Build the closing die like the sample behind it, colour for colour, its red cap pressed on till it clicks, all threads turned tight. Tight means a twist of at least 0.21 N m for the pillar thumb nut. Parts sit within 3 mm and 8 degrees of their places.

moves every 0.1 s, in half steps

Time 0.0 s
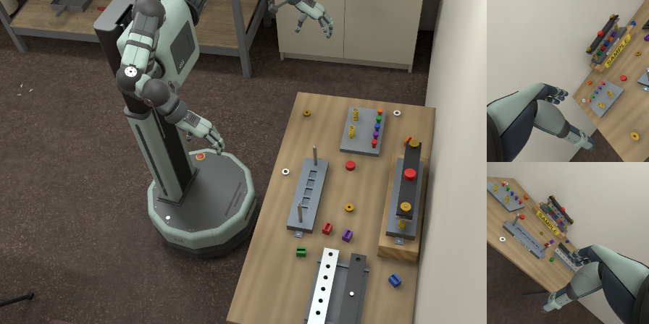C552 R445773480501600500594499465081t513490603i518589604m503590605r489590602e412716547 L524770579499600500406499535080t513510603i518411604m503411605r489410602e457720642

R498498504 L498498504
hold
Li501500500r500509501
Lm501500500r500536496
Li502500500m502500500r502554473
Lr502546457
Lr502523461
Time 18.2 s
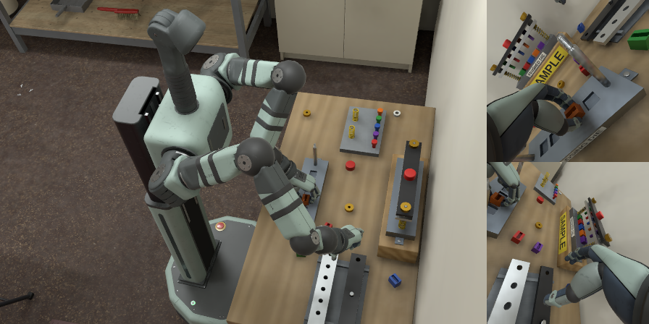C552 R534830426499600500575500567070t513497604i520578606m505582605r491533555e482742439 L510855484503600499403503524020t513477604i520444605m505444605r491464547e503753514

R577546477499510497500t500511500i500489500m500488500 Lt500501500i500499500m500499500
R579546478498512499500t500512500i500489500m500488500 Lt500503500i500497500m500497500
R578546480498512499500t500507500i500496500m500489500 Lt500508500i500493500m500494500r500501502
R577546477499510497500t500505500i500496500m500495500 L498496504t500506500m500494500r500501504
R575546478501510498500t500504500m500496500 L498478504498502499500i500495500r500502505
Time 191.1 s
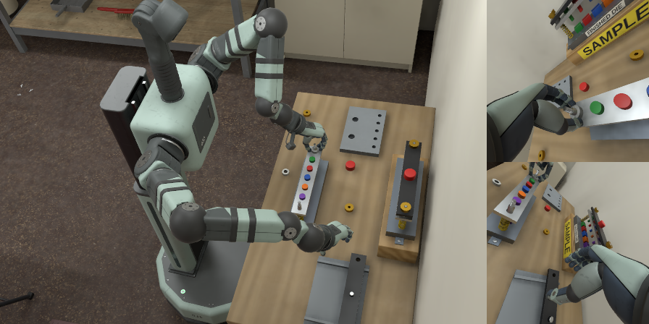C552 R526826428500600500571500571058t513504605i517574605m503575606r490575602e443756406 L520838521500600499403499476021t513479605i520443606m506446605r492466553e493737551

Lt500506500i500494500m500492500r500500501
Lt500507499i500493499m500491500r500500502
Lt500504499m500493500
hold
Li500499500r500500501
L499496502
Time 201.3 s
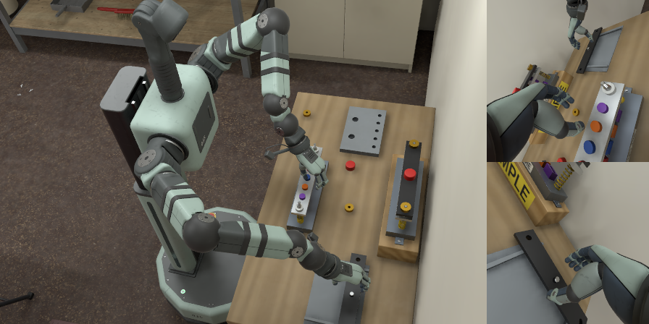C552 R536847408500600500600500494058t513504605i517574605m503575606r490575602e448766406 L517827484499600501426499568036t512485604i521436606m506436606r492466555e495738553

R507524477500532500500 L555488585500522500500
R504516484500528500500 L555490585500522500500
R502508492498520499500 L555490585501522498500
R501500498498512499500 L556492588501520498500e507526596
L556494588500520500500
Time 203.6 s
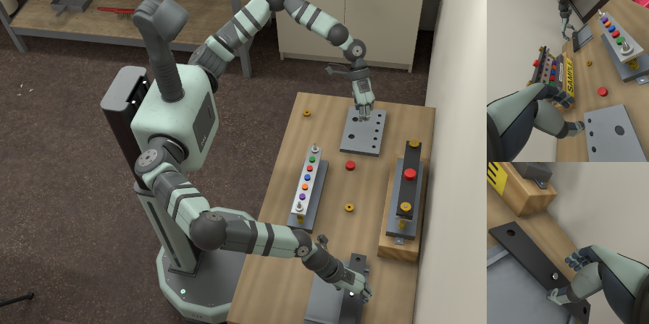C552 R538851405500600500597500474058t513504605i517574605m503575606r490575602e452769407 L557824542500600500475500597036t512485604i521436606m506436606r492466555e497750602

hold
hold
hold
R499518502
R499538502
R497540501e511532501
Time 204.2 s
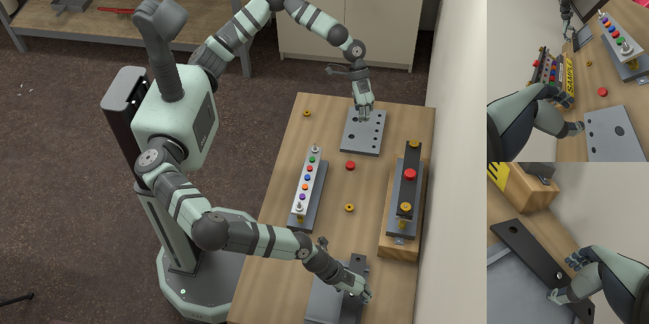C552 R538855405500600500597500474058t513504605i517574605m503575606r490575602e453771408 L557824542500600500475500597036t512485604i521436606m506436606r492466555e497750601

R498532499
R496518498
hold
hold
hold
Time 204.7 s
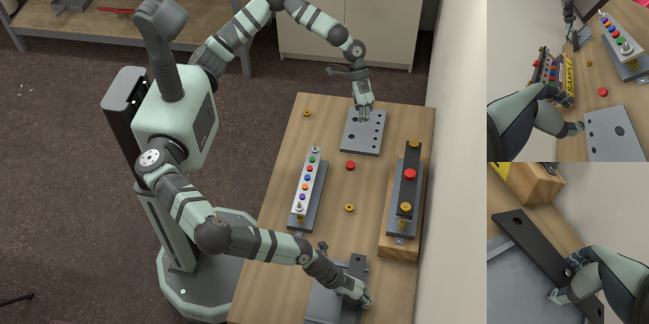C552 R538860405500600500597500474058t513504605i517574605m503575606r490575602e453775408 L557824542500600500475500597036t512485604i521436606m506436606r492466555e497750601

hold
Rt500501500i500499500m500498500r500499500
Rt500505500i500495500m500495500r500495500
Rt500508500i500492500m500491500r500492500
Rt500510500i500495500m500495500r500495500
Rt500504500i500495500m500495500r500495500
Rt500503500i500496500m500496500r500496500
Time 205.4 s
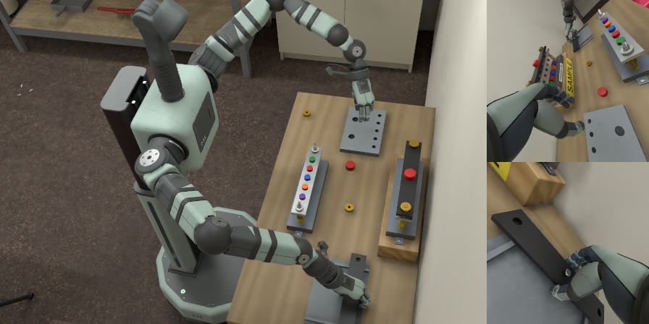C552 R538860405500600500597500474043t513512605i517568605m503568606r490568602e453775408 L557824542500600500475500597036t512485604i521436606m506436606r492466555e497750601

Rt500501500i500499500m500498499r500494500
Rt500507499i500497500m500498499
Rt501512498i500495499m500498499r500498500
Rt501513498i500494499
R498494504t500514498i500492499m500495499r500498499
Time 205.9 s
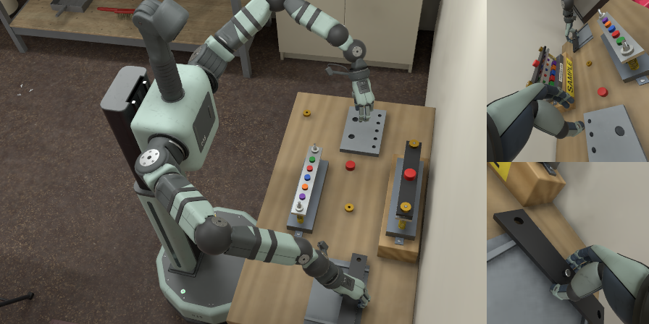C552 R538860405500600500597500474040t513513604i517566605m503566605r490565603e453775408 L557825542500600500475500597036t512485604i521436606m506436606r492466555e497750601

R496476507
R494452517
R487436543t499512498i500493499
R480432569t499511498i500494499r500499500
R476436585t499510499m501497500
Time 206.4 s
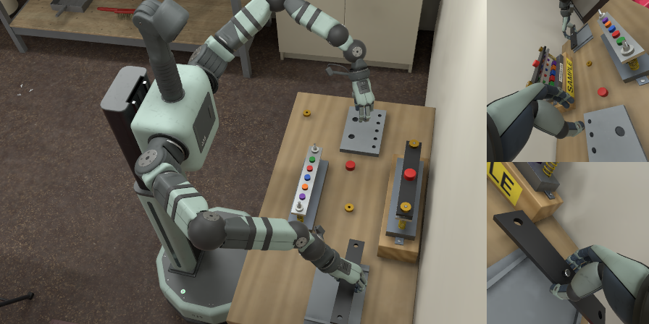C552 R535848414500600500597500474040t513513604i517565605m503565605r489565602e450766407 L557824541500600500475500597036t512485604i521436606m506436606r492466555e497750602

R475444591i500495500
R474452594t500510499
R472456594e512470520
R471458595t500509499i500495499
R473462596t500508499i500496499
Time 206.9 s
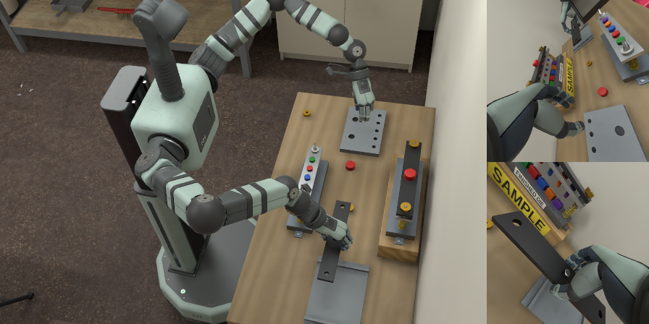C552 R529836437500600500597500474040t513513605i517565606m504565606r489565602e452756412 L557824542500600500475500597036t512485604i521436606m506436606r492466555e497750601

R472464598500498500500t500507499m500497499 L497498501
R471466600
R471470600
R471472600t500509499
R469474599t500511499i500495500e532474568
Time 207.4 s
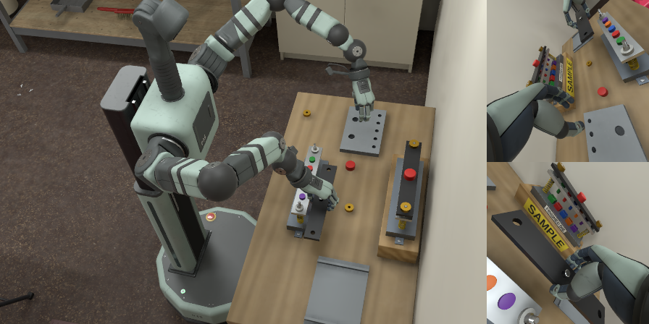C552 R521828464500600499597500475040t513512605i517565605m503565605r489565602e460745428 L557824542500600500475500597036t512485604i521436606m506436606r492466555e497750601

R468478601503500499500
R469486599
R471494591
R478506569t500509499i500495499
R485514542t500508499i500496499
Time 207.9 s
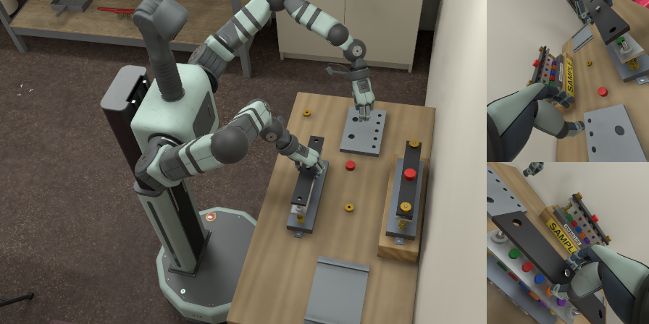C552 R513825491500600500597500475040t513513605i517565606m503565605r489565602e467740449 L557824542500600500475500597036t512485604i521436606m506436606r492466555e497750601

R492510516t499507499e508500524
Rm500498500
Rt500509499
Rt500510499m500497500
R498498499i500495500
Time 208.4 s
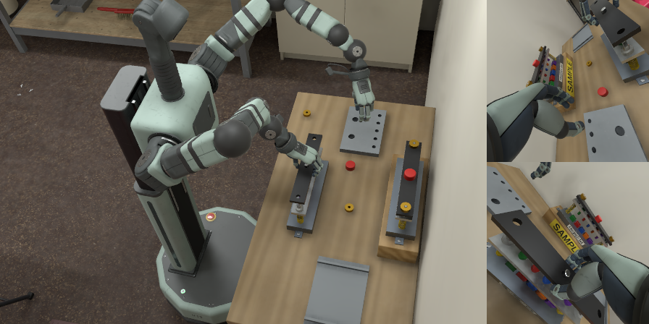C552 R512827493500600500597500475040t513513605i517565605m503566606r489565602e468740452 L557824542500600500475500597036t512485604i521436606m506436606r492466555e497750601

hold
hold
Rt500508499i500496499
Rt500507499
Ri500497499m500498499
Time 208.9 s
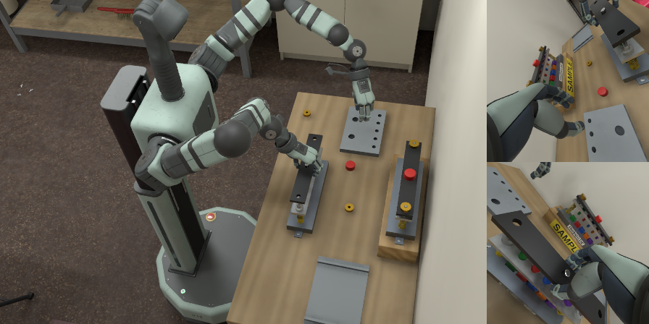C552 R512827493500600500597500475040t513513605i517565605m503565606r489565602e468740452 L557825542500600500475500597036t512485604i521436606m506436606r492466555e497750601

R496498498t500507499
Rt500509499i500496500
Rt500510499i500495500m500497500
R496498498t500512498i500494499
Ri500494499r501498500
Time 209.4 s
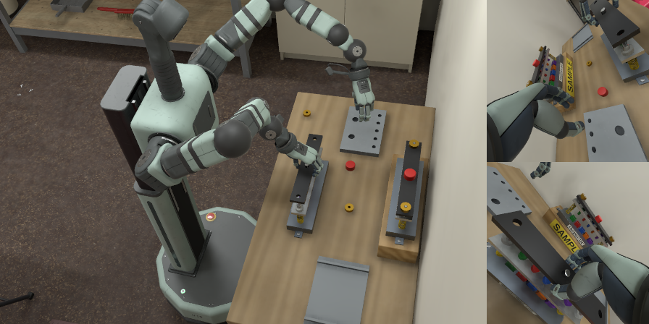C552 R512827493500600500597500475040t513513605i517565605m503566606r489565602e468740452 L557824542500600500475500597036t512485604i521436606m506436606r492466555e497750601

Rt500510498
R497498496t500509499i500495499
R497502494
R497508494t500509499
R497516496i500496500
